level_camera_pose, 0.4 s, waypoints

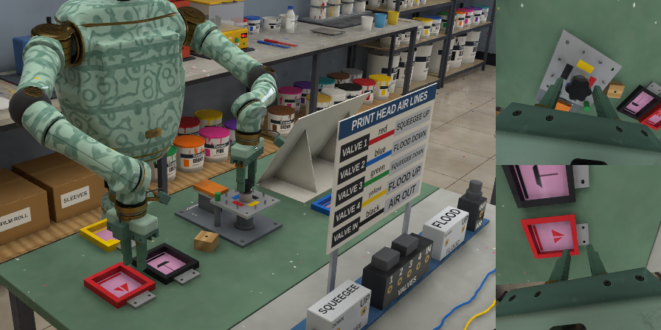R -229 729 1146, 1 100 -1, 83 -1 -56, 32. L 16 688 1492, 0 100 -1, -43 -1 -90, 56. Base. Camera 830, 1 39 92, 100 -3 0
R443682536501600499583499444032 L504672623500600499457499410056 B500500500

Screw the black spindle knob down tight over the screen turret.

L504672623500600499550499413056
